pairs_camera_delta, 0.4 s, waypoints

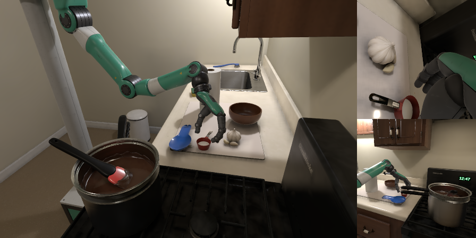R 118 60 846, -27 95 19, 69 32 -65, 77, tips 22 9 154, 30 108 155, 6 106 155. Camera 1445, -5 -88 -48

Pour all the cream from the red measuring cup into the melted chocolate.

position x=-9 y=+33 z=+6 grip=-6 thumb thumb_x=+0 thumb_y=+2 thumb_z=+0 index index_x=+0 index_y=-3 index_z=+0 middle middle_x=+0 middle_y=-3 middle_z=+0
